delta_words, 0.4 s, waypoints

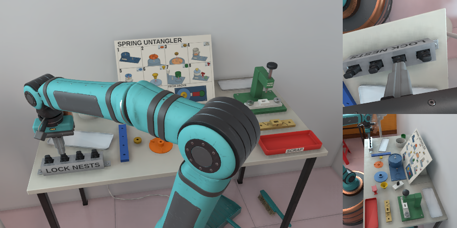R -356 679 712, 0 100 0, -99 0 -17, 0. Base. Camera 771, 0 60 80, 100 0 0

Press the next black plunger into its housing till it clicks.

R right 2 down 20 tipaway 0 B500500500
